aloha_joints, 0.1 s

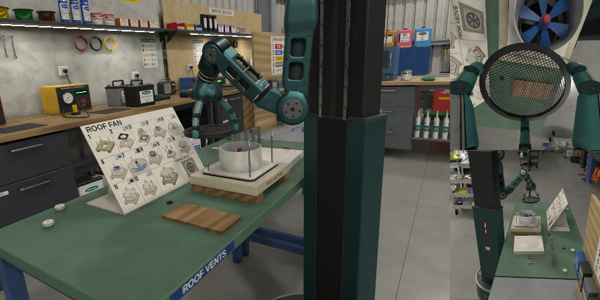R joints 46 -3 139 -27 -103 -150, 236 -230 1031, 0 0 -100, -1 100 0, 148, tips 0 -84 152, 73 42 152, -73 42 152. Torso joints 806. Base. Camera 776 654 1233, -54 -80 -26, -82 57 -6
[0.799, -0.058, 2.434, -0.473, -1.802, -2.623, 1.00, 0.000, -0.084, 0.152, 0.073, 0.042, 0.152, -0.073, 0.042, 0.152, 0.806, 0.000, 0.000, 0.000]

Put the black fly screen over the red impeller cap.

[0.873, -0.079, 2.456, -0.491, -1.809, -2.608, 0.92, 0.000, -0.069, 0.156, 0.050, 0.029, 0.158, -0.050, 0.029, 0.158, 0.806, 0.000, 0.000, 0.000]
